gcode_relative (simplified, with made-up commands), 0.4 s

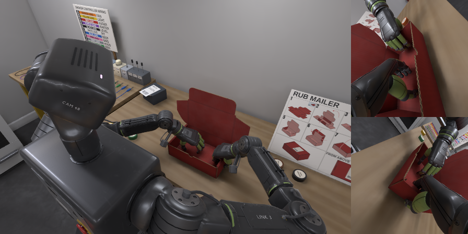R 473 -129 21, 18 -4 -98, -2 100 -4, 12, tips 15 37 122, 21 63 124, 4 63 124, -13 65 120, -28 64 110. L 473 34 19, 20 7 -98, -36 93 -1, 50, tips 15 -14 125, 21 -79 125, 4 -80 125, -12 -80 121, -27 -82 109. Base. Camera -102 -349 797, 60 49 -64, 59 -80 -6

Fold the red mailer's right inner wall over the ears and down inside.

T1 G91 G1 X0.0 Y-2.4 Z0.6 A4.8 B0.0 C0.0 S0.0
T1 M100 (thumb) 1.1 6.4 -2.9
T1 M100 (index) 0.3 -3.2 -1.5
T1 M100 (middle) -0.3 -2.8 -0.7
T1 M100 (little) -0.1 -1.5 0.0
T2 G91 G1 X0.0 Y0.0 Z0.0 A0.0 B0.0 C0.0 S53.0
